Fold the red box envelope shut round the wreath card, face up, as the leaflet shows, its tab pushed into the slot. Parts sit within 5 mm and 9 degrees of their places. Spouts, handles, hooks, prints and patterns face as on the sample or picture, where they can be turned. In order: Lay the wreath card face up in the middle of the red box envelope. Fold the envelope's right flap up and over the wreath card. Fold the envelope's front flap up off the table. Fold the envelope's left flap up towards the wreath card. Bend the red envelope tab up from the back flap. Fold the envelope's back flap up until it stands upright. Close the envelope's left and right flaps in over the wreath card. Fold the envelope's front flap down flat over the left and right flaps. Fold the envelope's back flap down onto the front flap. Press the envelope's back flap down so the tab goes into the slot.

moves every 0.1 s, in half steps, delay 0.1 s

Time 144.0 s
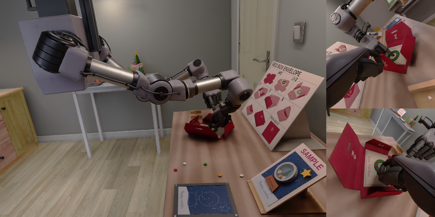C519 R553608471500600492458507591000t533578595i527611621m505540564r489538558l473537554e489546443 L553597510514597481485521597000t533422594i527385620m505460564r489463559l473464555e468569531

Ri499489503
Li499506502
L497502503
Ri499488503 L503498510i499507503
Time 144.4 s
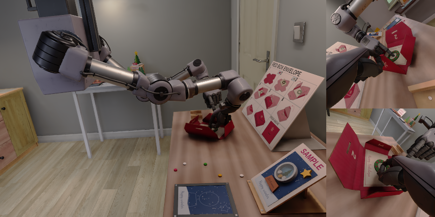C519 R553608471500600492458507591000t533578595i527611621m505540564r489538558l473537554e489546443 L553597510514597481485521597000t533422594i527388620m505460564r489463559l473464555e468569531

L512494521
L518494532
Ri499487504 L522498536
Ri499487504 L524504539
